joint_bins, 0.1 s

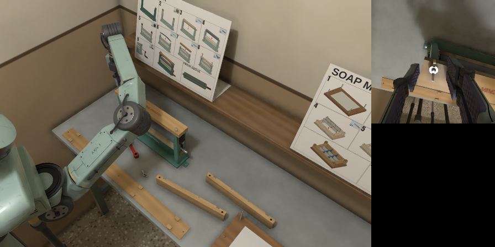R joints 4 118 -81 77 -64 104 47, 641 348 1040, 0 0 -100, 53 -85 0, 44. Torso joints 594. Base. Camera 340 -640 1911, 34 57 -75, 84 -54 -2

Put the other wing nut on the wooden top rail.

128 130 129 126 129 130 126 107 128 128 128 128
